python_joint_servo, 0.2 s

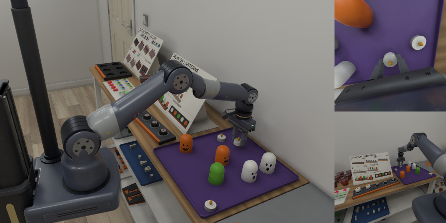R joints -7 68 37 0 75 -8, 702 80 45, 1 0 -100, -26 97 0, 37. Torso joints 518. Base. Camera 108 -792 738, 26 84 -48, 96 -28 2
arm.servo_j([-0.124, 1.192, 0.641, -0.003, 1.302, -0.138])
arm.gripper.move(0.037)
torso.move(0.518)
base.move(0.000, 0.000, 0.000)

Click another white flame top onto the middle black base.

arm.servo_j([-0.151, 1.055, 0.829, -0.003, 1.252, -0.111])
arm.gripper.move(0.028)
